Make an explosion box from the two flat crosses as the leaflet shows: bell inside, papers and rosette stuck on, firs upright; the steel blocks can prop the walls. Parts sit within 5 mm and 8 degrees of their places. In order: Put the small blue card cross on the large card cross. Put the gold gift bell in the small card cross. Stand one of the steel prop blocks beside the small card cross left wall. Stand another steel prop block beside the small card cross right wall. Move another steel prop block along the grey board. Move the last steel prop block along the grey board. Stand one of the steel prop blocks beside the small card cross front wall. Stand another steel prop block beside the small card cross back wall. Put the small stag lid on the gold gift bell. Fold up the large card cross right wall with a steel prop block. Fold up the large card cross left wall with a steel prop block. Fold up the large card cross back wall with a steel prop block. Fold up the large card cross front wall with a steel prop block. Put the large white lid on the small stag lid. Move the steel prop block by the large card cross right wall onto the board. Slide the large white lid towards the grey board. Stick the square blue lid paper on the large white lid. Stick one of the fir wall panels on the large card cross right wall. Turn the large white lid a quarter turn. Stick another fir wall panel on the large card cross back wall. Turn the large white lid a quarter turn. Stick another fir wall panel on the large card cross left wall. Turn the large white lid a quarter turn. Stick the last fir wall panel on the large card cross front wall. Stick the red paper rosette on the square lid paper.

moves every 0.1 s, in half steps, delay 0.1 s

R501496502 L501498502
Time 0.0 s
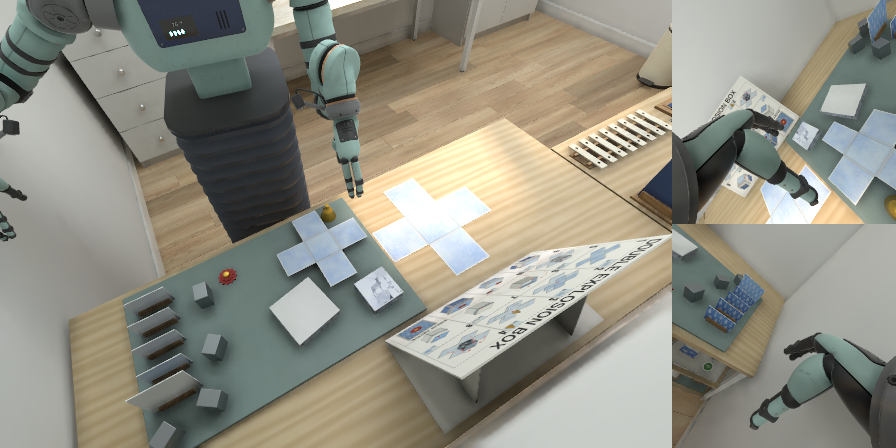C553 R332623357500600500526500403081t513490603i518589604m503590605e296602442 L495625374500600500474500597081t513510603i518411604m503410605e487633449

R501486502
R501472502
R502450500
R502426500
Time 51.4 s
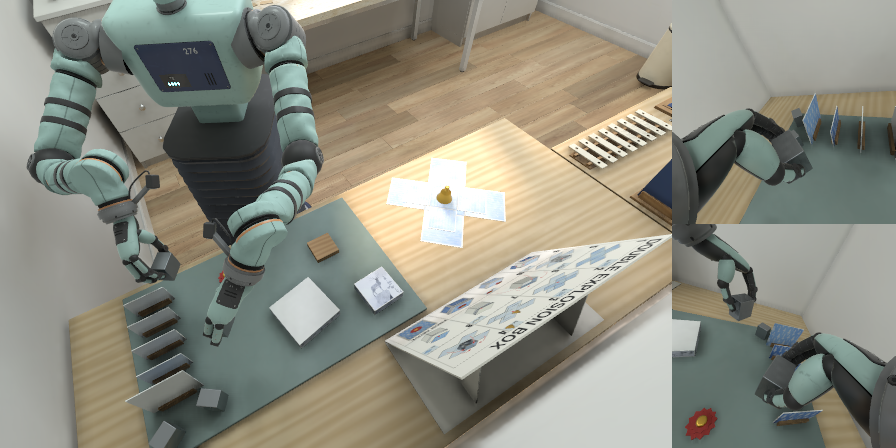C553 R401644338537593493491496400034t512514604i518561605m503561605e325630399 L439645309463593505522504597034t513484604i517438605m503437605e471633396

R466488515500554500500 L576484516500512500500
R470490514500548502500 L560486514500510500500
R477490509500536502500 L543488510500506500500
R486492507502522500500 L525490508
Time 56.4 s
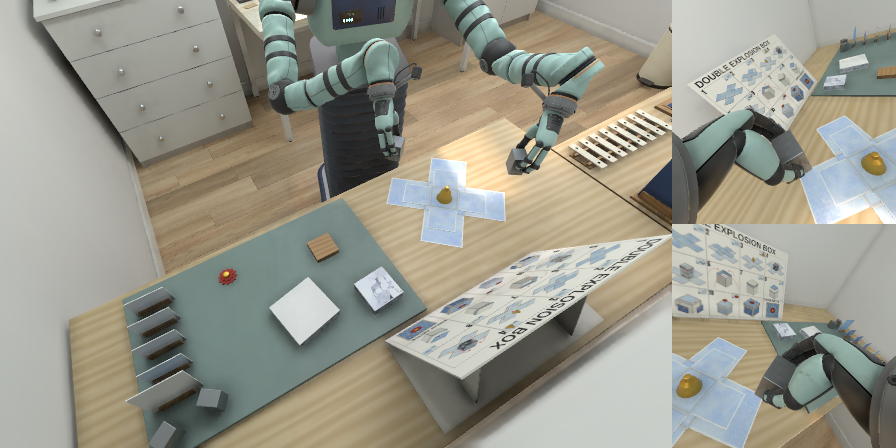C553 R525643414534593484465496407034t512514604i518561605m503561605e454636463 L593643397462593502514504599034t512484604i517438605m503437605e602630486

R497510503 L497508503
R499526504 L499526504t505473492i500518496
R501546504 L501546504
R501558506 L503556505
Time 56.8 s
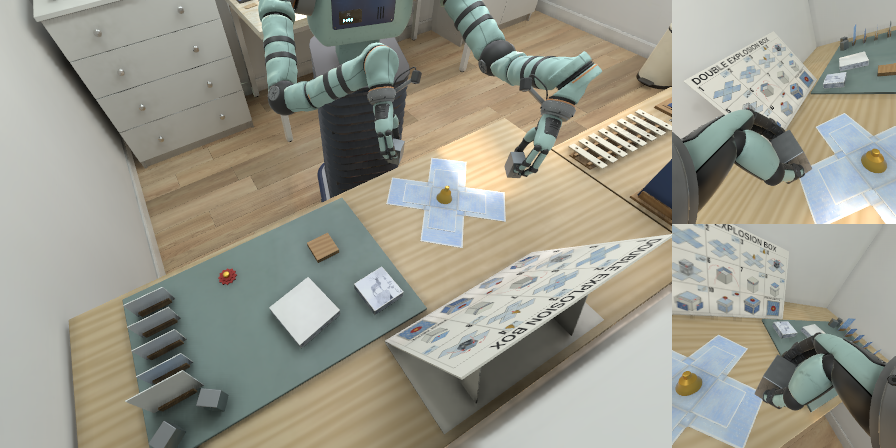C553 R526646414534593484464497407034t512514604i518561605m503561605e454637464 L593646397462593502514504599034t512484604i517438605m503437605e602631487

R501548506 L503548505
R499526504 L501526504
R497508503e497496497 L499508506
Re497494495 Lt502474492i500517495
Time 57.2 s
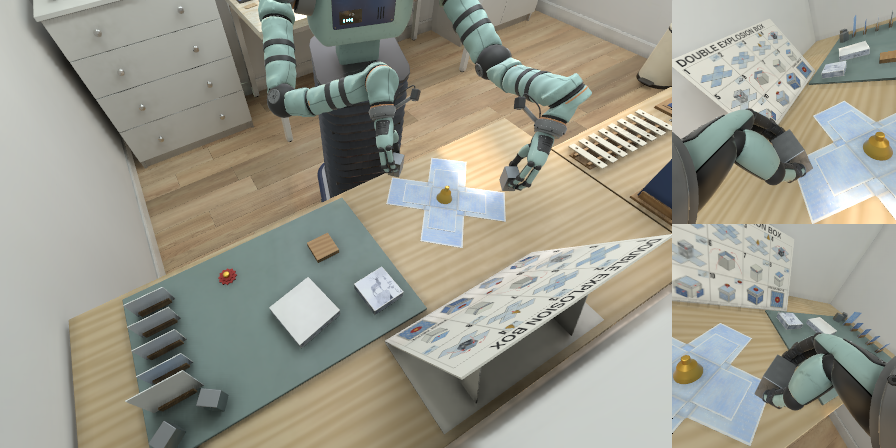C553 R526657414534593484465497407034t512514604i518561605m503561605e452640467 L594657397462593502514504599034t514484604i517438606m503438605e601635489

L497492503
hold
R499494504
hold
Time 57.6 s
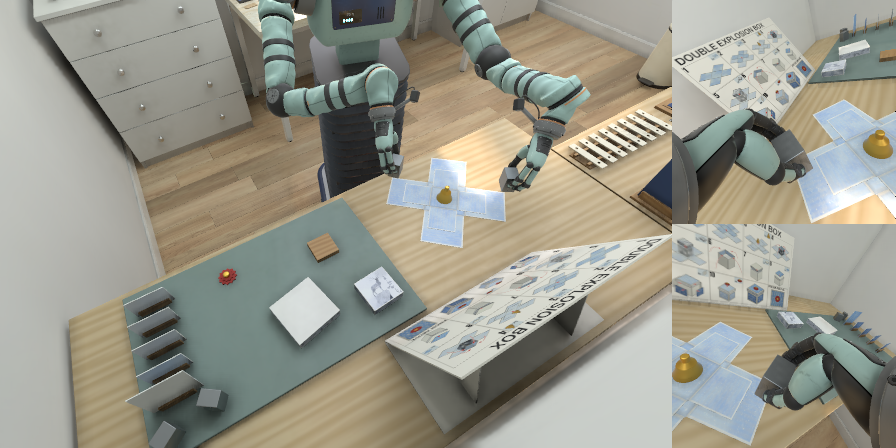C553 R526658414534593484465497407034t512514604i518561605m503561605e451640466 L594658397462593502514504599034t513485604i517438605m503438605e600635489

hold
Lt502473492
R497496503 L497496503
R500516502 L497516503
R501536502500502500500 L497536505
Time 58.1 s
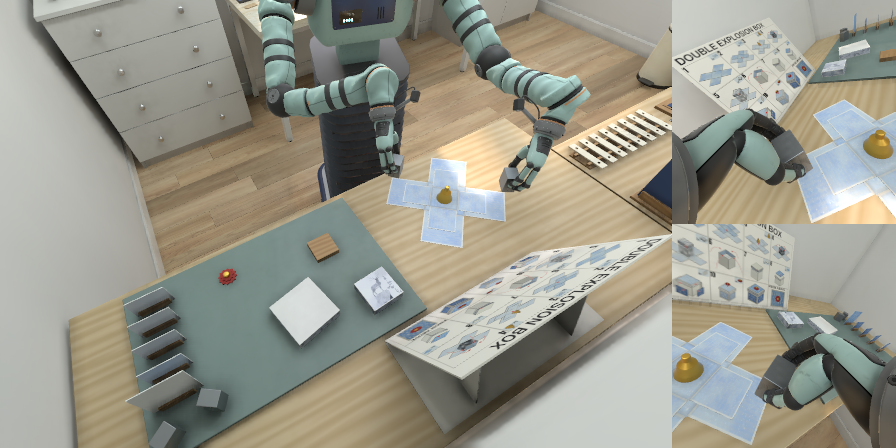C553 R526658415534593484465497407034t512514604i518561605m503561605e451640466 L594658397462593502514504599034t513485604i517438605m503438605e600635489

R503548503 L495548505
R506552501e501506504 L495550503
R504542501500500502500e504500501 L495542505499500496500
R504528501501500504500e510500500 L492528506499500494500
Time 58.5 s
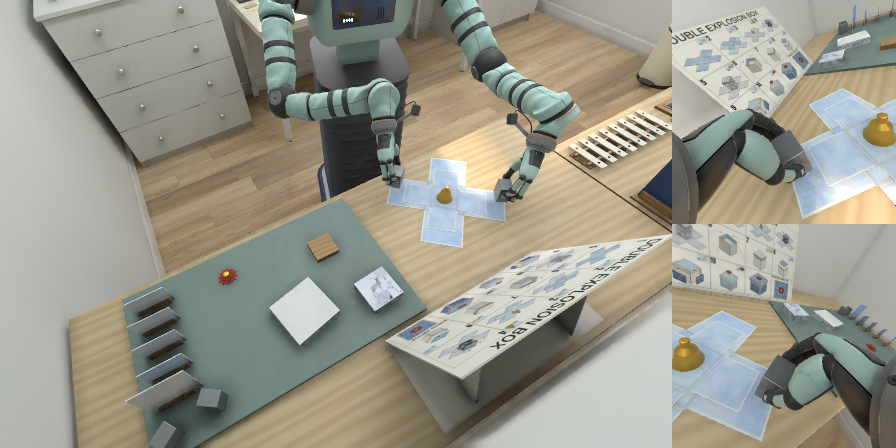C553 R528669414533593484464497407034t512514604i518561605m503561605e452642468 L593669397462593502514504599034t513485604i517438605m503438605e599638490

R503520503501500504500e515498499 L490520506499500494500
R505516503503500505500 L488516506497500493500
R508506500 L487506505
R511496498 L484496507500500498500
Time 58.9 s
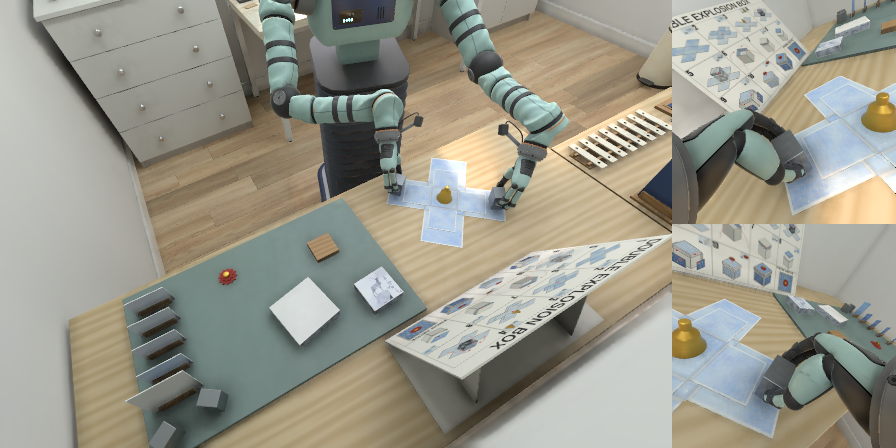C553 R529676414530594485464497407034t512514604i518561605m503561605e454643469 L592676398467594501514504599034t513484604i517438605m503438605e597641492

R508490500 L488490506
R504486501 L495484503
R495488503 L504486501
R488490507 L508490500
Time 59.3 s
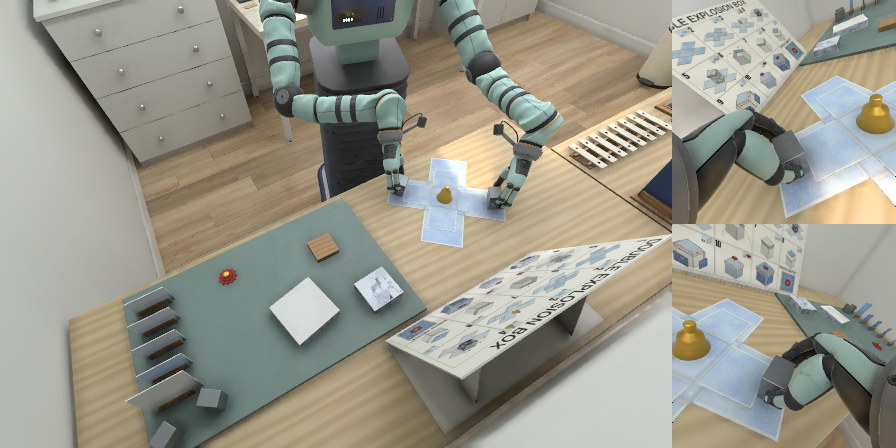C553 R531675413529595486464497407034t510514604i517561605m503561605e456642468 L590675398468595502515503599034t511484604i517438605m503437605e597641492

R488498507 L506496501
R495504503 L499502504
R504504499t504526493 L490500506
R511496498 L486494507
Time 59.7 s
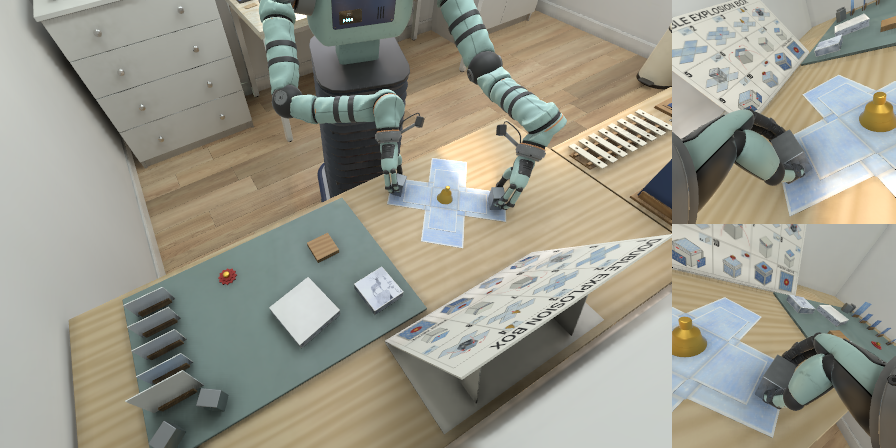C553 R530676414530594485464497407034t512514604i518561605m503561605e455643469 L592676398467594502515503599034t512484604i517438605m503437605e597641492

R510492500 L488492506
R506488501500500502500 L491486502500500498500
R508476500502500509500 L489474504498500491500
R511464498505500515500 L484462507495500485500
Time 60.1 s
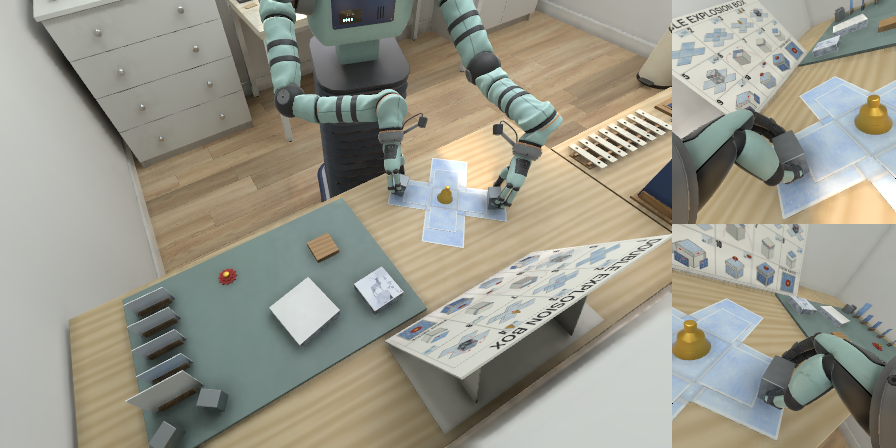C553 R531675413529595486464497407034t510514604i517561605m503561605e457642468 L590676398468595502515503599034t510484604i517438605m503437605e597642492

R512460501505500513500t507526493m500490497 L484462509497500485500
R512464501504502509500e532476487 L484466507498500489500t507473492i500518496
R508476502 L487476503499500494500
R502488500500500502500 L491488502
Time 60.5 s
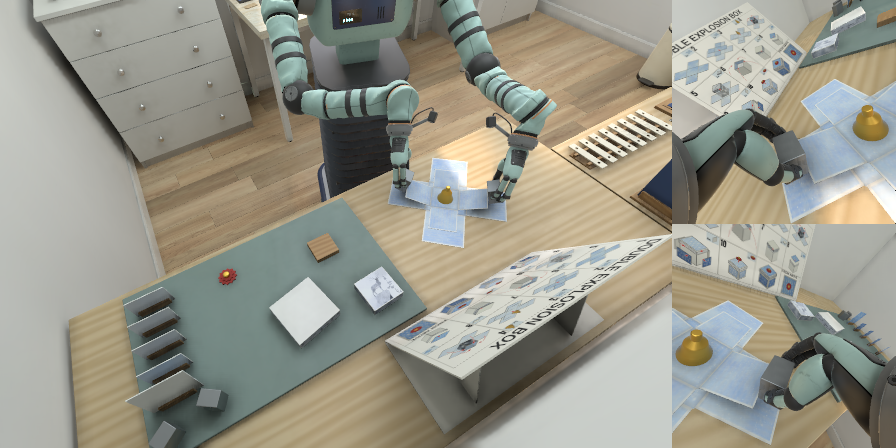C553 R534669413519598489464497407034t511514604i518561605m503561605e464638466 L588669399478598499515504599034t510484604i518438605m503437605e597643493

hold
Lt507474492i499517495
hold
Lt508475493i499516495m500510498
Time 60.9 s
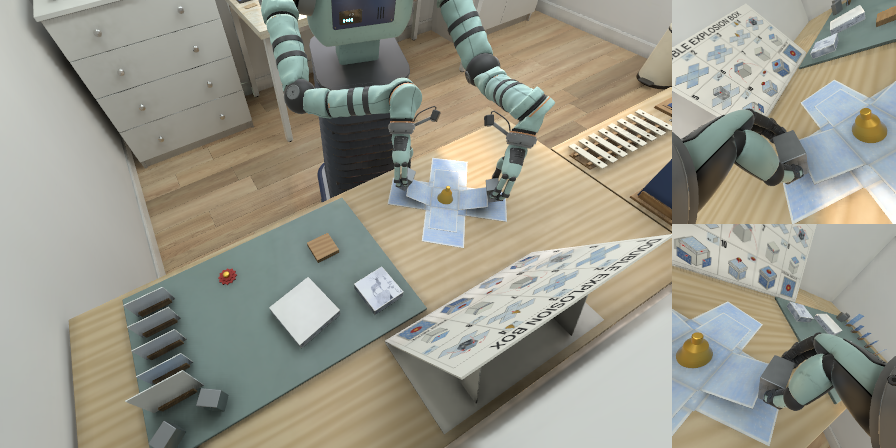C553 R534669412518598489464496407034t511514604i517561605m503561605e465637466 L587669399480598500515504599034t510484604i518438606m503437605e597643493

Rt507527493
hold
R499492504499500498500 L495492503500500502500t507473492i499517495
R501486504496496489500 L495486503501504513500
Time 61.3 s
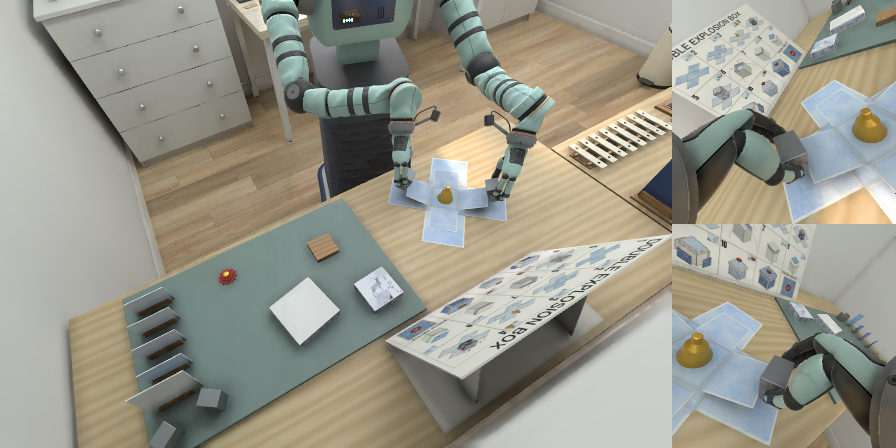C553 R534668412518598489464496407034t511514604i517561605m503561605e465637466 L587669399480598500515504599034t512485604i518438605m503437605e597643493

R501480502493494478500 L495480503503506521500
R502476500491492469500 L491476504505508530500
R506474499489490467500 L487474505505510532500
R520474494492490473500 L476474507504510528500
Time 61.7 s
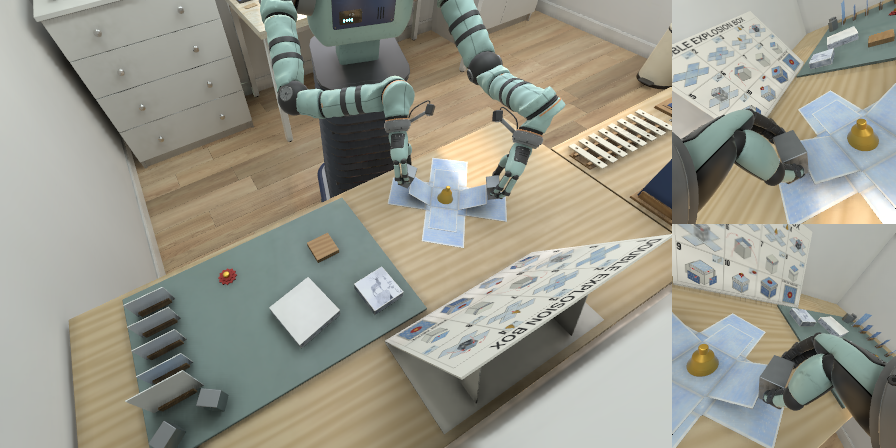C553 R535665412532594486468497405034t511514604i517561605m503561605e458639466 L586666399466594503519503598034t512485604i517438605m503438605e597640491

R533478491494490482500 L467478509504510519500
R535496492497494495500 L467496509501506506500
R532518495501498504500t502527493m501492498e538484494 L469520511499502494500
R528538496502500511500e541486499 L471540512497500487500
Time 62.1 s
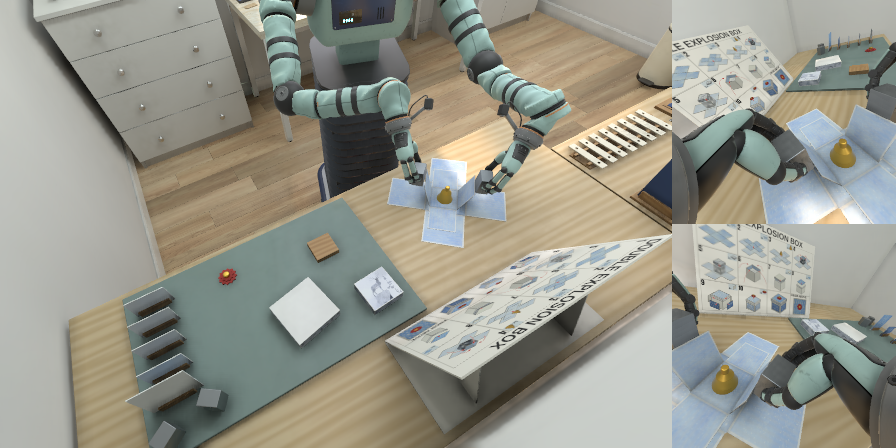C553 R542663410544589485474496404034t515514605i517561605m503560605e458637465 L580663400454589508525504597034t516485605i517438605m503439605e596639490

R521546497501500513500e542492504 L477546509497500487500t501473492
R515540499502500509500t501526493m500492497e534496504 L482538508498500491500
R511526498501500504500 L484524507497500495500
R508510500t501525494i500484496 L485508505
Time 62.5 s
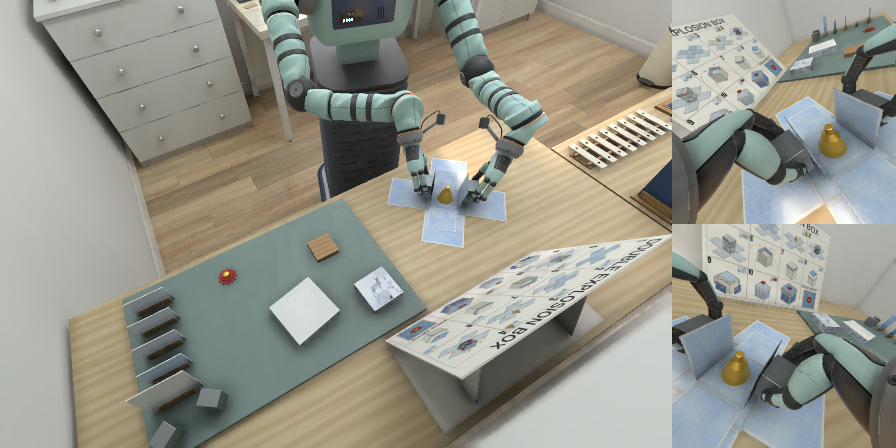C553 R547673409537592487474496403034t514514605i517561605m504560605e467636465 L576674402462592507525503597034t516485604i517438605m503439605e593645493

R506498501 L488498506t500473492
R503494503500500500500 L493494504
hold
hold
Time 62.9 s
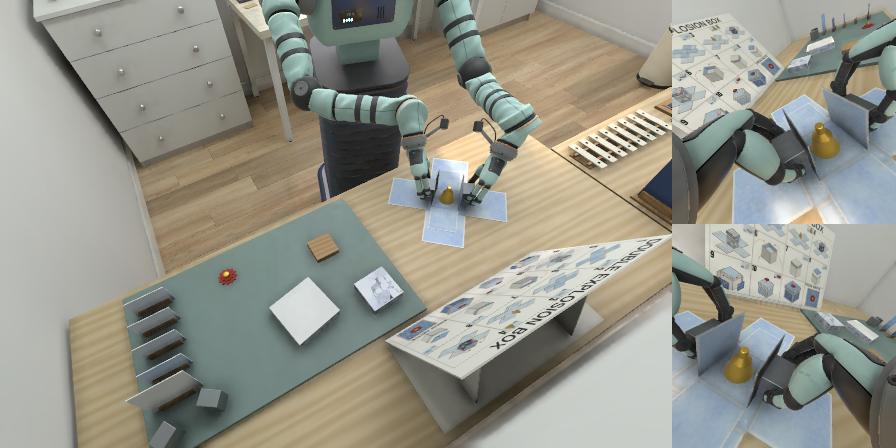C553 R549675408536593487474496403034t511514604i518561605m503561605e469635466 L574675402463593506526504597034t513485604i517438605m503438605e592646494

L497494503
hold
hold
R497496503 L497496503
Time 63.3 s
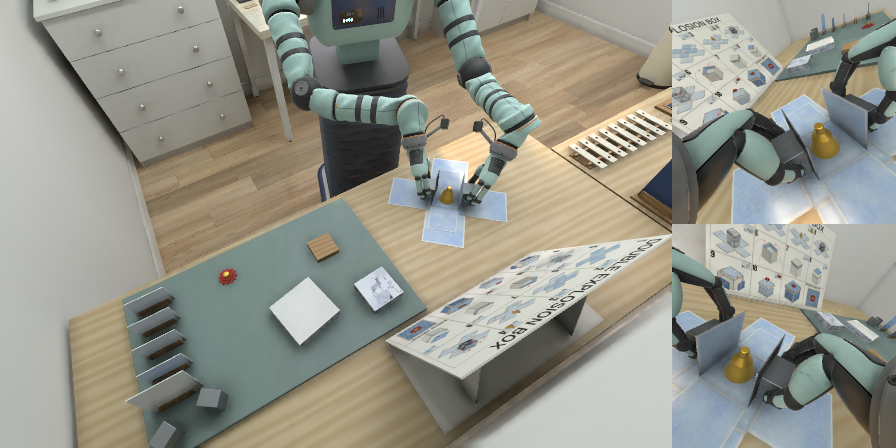C553 R549675408535593487475496403034t511514604i518561605m503561605e469635466 L574676402463593506526504597034t512485604i517438605m503438605e592646494

R497502503t504519496i499488497m500493498 L497502503t502480495i500512497m501507498
Rt501507499i500496499m500498499 Lt501493499i500504499m500502499
R500498502t500499500i500501500m500501500 Lt500501500i500499500m500499500
Rt500499500m500501500 L497496503500500498500i500499500
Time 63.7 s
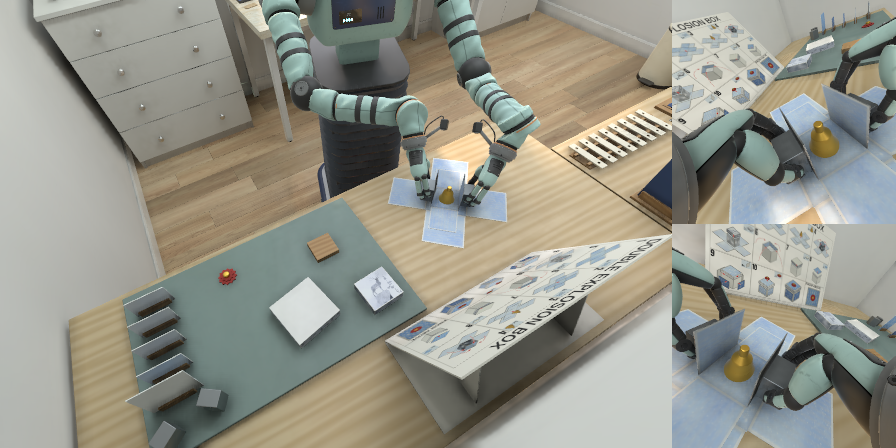C553 R549676408536593487475496403035t511513604i518561605m503561605e469636466 L574676402463593506526504597035t512485604i517437605m503437605e592646494

R500498502t500498500i500502500m500502500 Lt501502500i500499500m500499500
Rt501498500i500502500m500502500 L498496501t501502500i500498500m500498500
Rt501495500i500506500m500506500 Lt501506500i500495500m500495500
Rt501495500i500508500m500507500 Lt501507500i500492500m500493500
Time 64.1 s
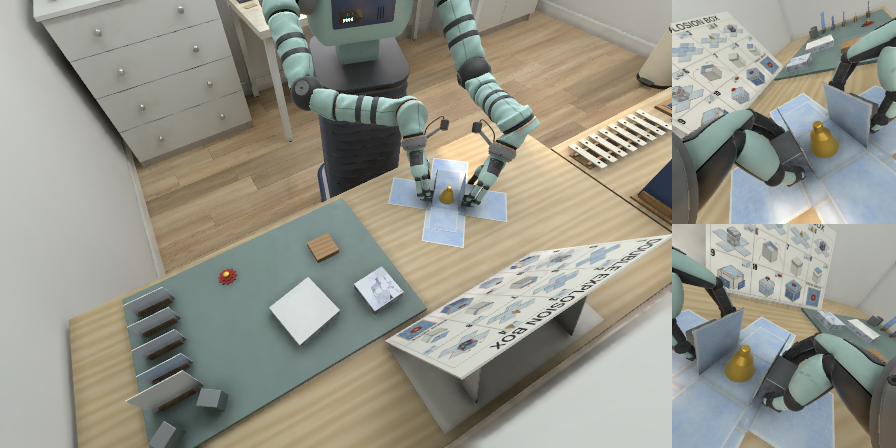C553 R549676408536593487474496403040t511511604i518564605m503564605e470635466 L574676402463593506526504597040t512487604i517435605m503435605e591646494

Rt501497500i500506500 Lt501505500i501495500
Rt501499500 Lt500502500m501497500
hold
hold
Rt501501500
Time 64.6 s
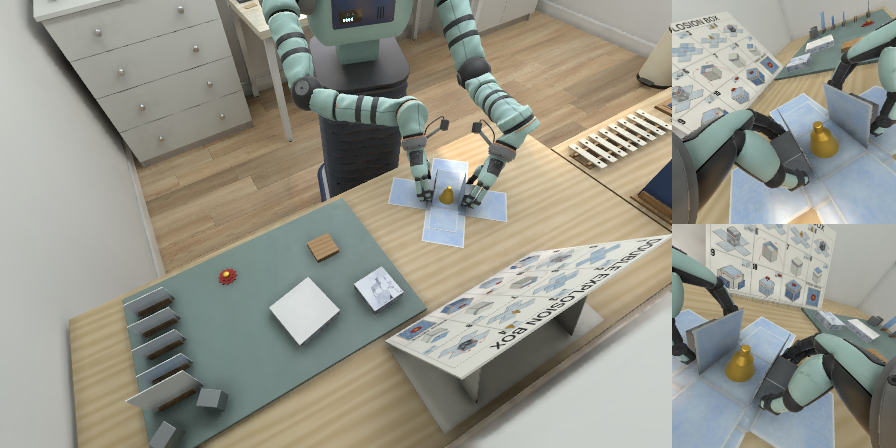C553 R549676408536593487474496403050t513508604i518570605m503570605e470636466 L574676402463593506526504597051t512493604i518429605m504429605e591646494

Lt500499500
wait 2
R493486503 L501486502
R488474506 L508474502
R484462507 L512460501
R482450508 L515448499
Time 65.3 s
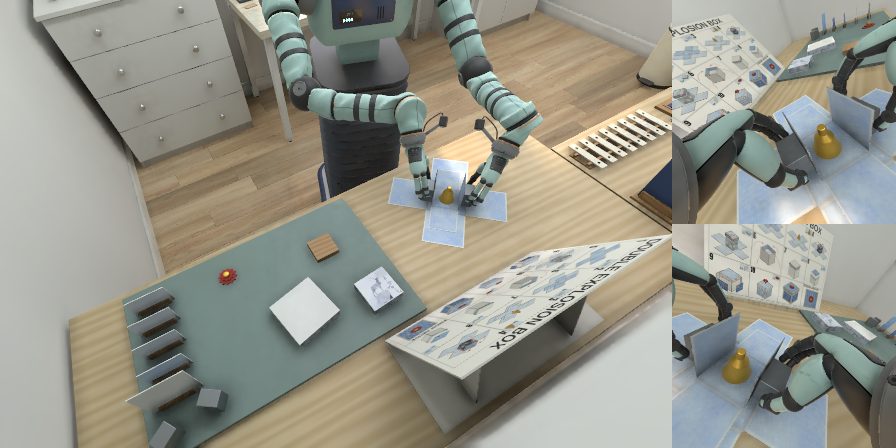C553 R548673409536593487474496403050t513508604i518570605m503570605e468636465 L575673402463593506526504597051t513492604i518429605m504429605e592645493

R479432510e483486486 L519430498
R476416507e484480482 L517414498
R470404497e484474482 L510402500e510464476
R458404486501502504500t500502500i500498500m501498500e484468480 L501398502
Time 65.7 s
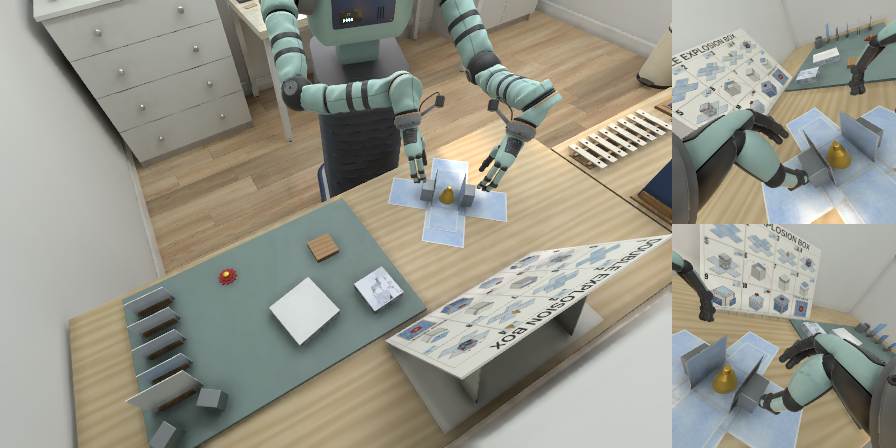C553 R543658410536592487474496403050t513508604i518570605m503570605e464634463 L579657401463593506525504597051t513492604i518429605m504429605e596640491

R439434471506508520500t500506500i500497500e490464479 L498418501
R421468461512512536500t500502500i500498500 L498448501
R406482454513514540500 L498474501
R399484450511514540500
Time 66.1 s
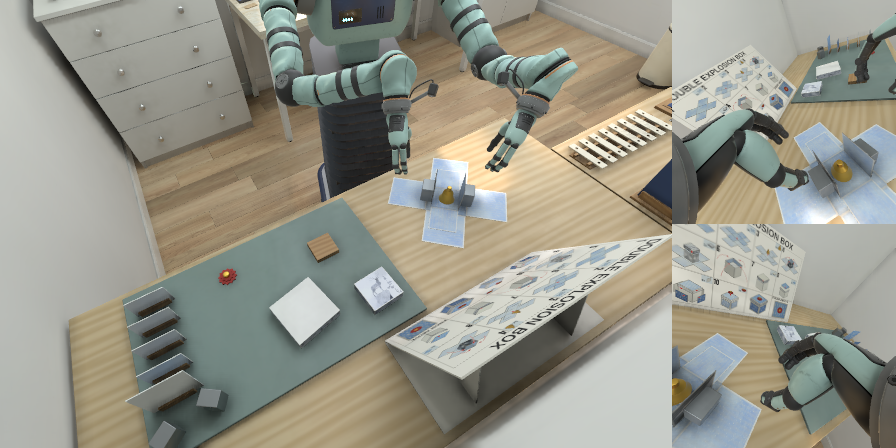C553 R528646403518598491469497405045t513511604i518568605m504569605e461627459 L579643401463593506526504597051t513492604i518429605m504429605e598634487

R395486449514514538500
R395486449514514536500
R398486452513512534500e490458483
R408486456513510532500e493458484
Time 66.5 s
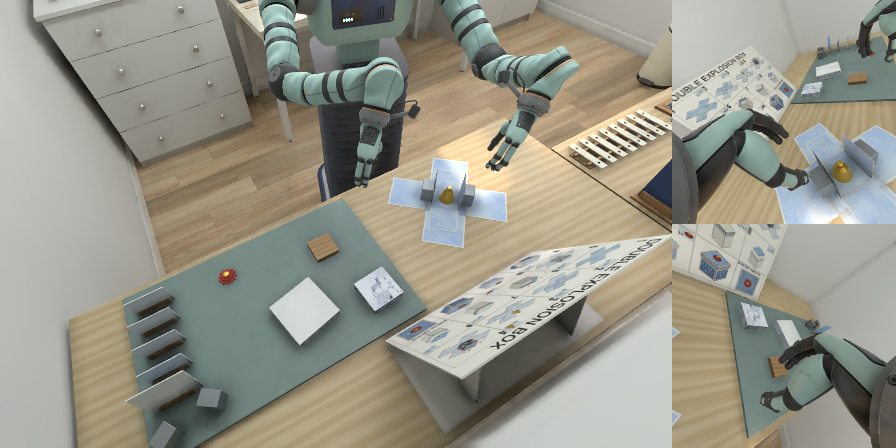C553 R504644392491600501460497408046t513510604i518568605m504569605e459621456 L579643401463593506526504597051t513492604i518429605m504429605e598634487

R431490470511508525500e500468490
R457494484505506515500
R479494493
hold
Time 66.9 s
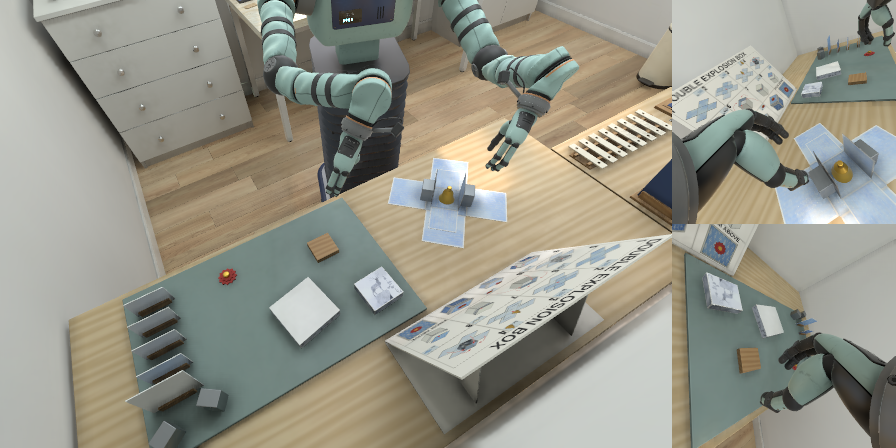C553 R491643386476597508456497410046t513510604i518568605m504569605e457614454 L579643401463593506526504597051t513492604i518429605m504429605e598634487

hold
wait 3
R499498504 L500498502
hold
hold
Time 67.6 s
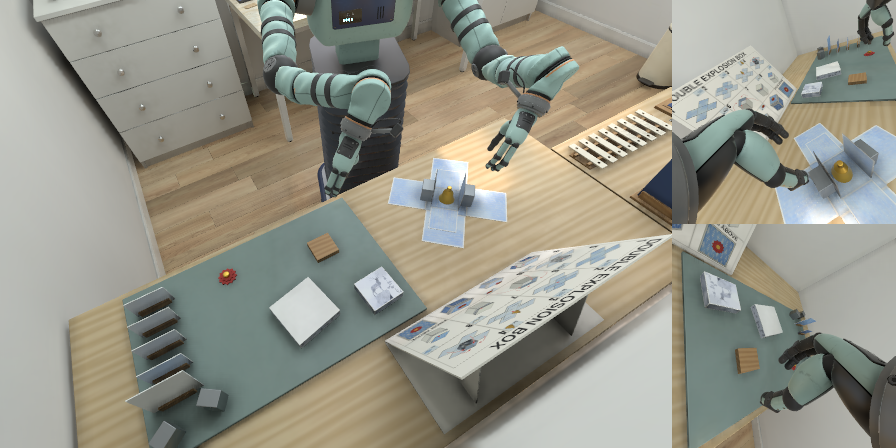C553 R491643385476597508456496410046t513510604i518568605m504569605e457614454 L579643401463593506526504597051t513492604i518429605m504429605e598634487

R499496504
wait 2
B501497501
B504491503
B507485506
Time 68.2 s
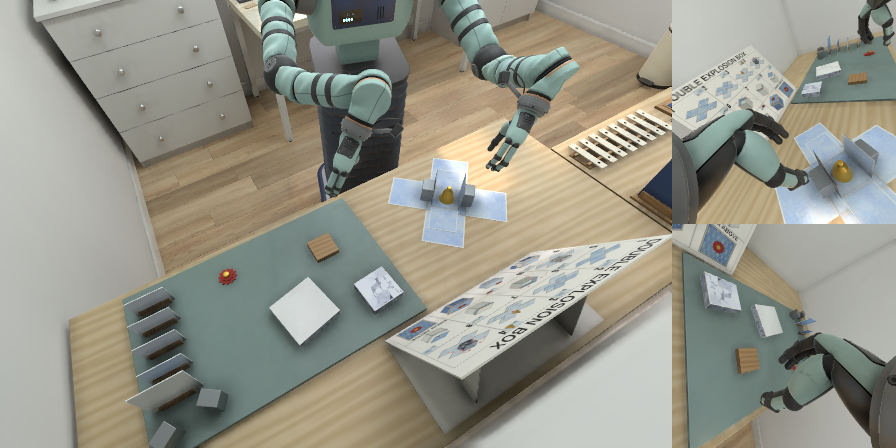C553 R491642385476597508456496410046t513510604i518568605m504569605e457614453 L579643401463593506526504597051t513492604i518429605m504429605e597634487

B510479508
B513472509
B515466511
B518462514
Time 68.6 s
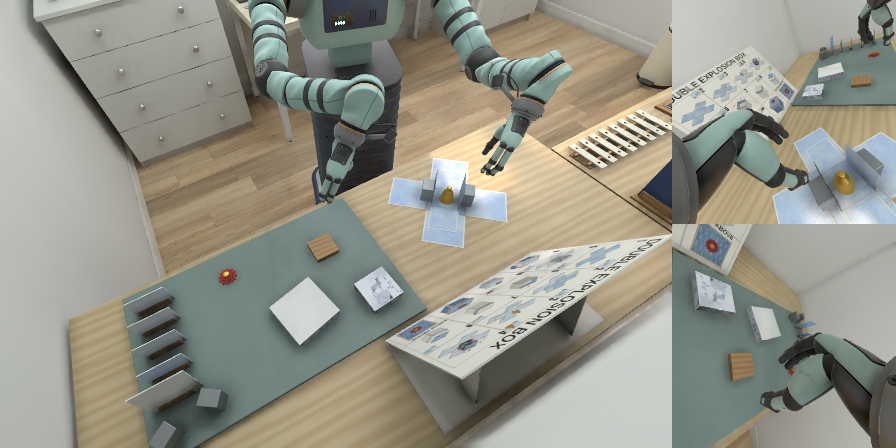C553 R486642379475597507458496409046t513510604i518568605m504569605e451614447 L574643397463593505523504597051t513492604i518429605m504429605e590634483

B520457516
B522452517
B524448518
B526445520
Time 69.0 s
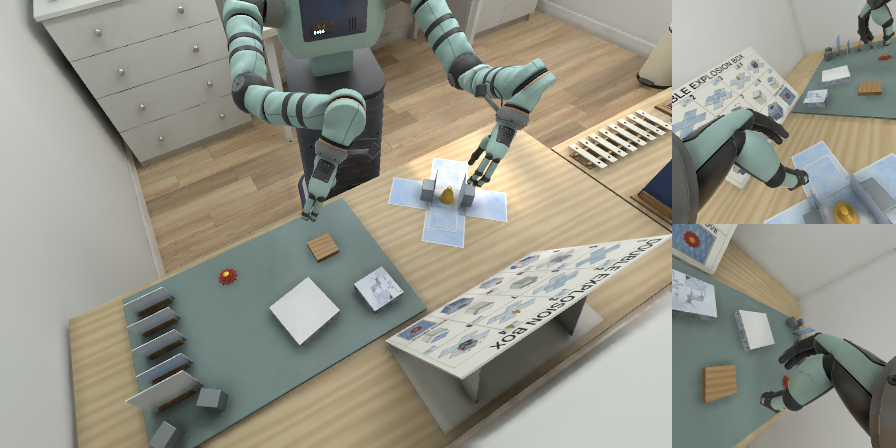C553 R477642367475597506462496408046t513510604i518568605m504569605e438614432 L564643389463593504519504598051t513492604i518429605m504429605e576634475

B528442521
B529439522
B530437522
B530436522
